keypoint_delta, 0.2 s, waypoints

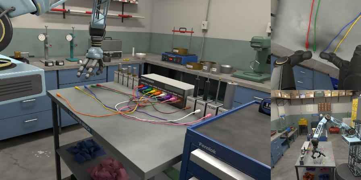R -232 308 1273, -1 100 -3, -43 -4 -90, 22, tips 0 -23 158, 30 125 157, 0 21 160, -30 124 157. Base. Camera 1242, 2 29 96, 100 -6 0

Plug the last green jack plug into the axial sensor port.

R496499503502500505498500496t500500500i500500500m500500500r500500500 B500500500
